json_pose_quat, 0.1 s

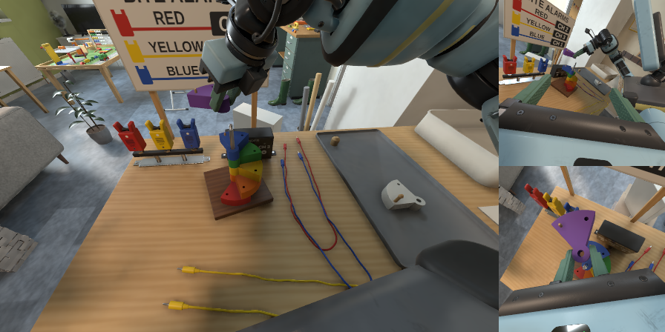R 553 -56 267, 48 29 -82, 51 -86 -1, 29. L 318 323 328, 46 -88 -7, -85 -46 23, 110. Base. Head -15 46. Camera 219 -21 420, 67 -18 -72, -26 -97 0
{"right": {"position": [0.553, -0.056, 0.267], "rotation": [0.082, -0.922, -0.250, -0.285], "gripper": 0.029}, "left": {"position": [0.318, 0.323, 0.328], "rotation": [0.420, 0.665, -0.303, 0.537], "gripper": 0.110}, "base": [0.000, 0.000, 0.000], "head": [-0.264, 0.804]}

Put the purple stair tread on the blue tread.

{"right": {"position": [0.549, -0.057, 0.266], "rotation": [0.077, -0.923, -0.247, -0.283], "gripper": 0.000}, "head": [-0.267, 0.803]}
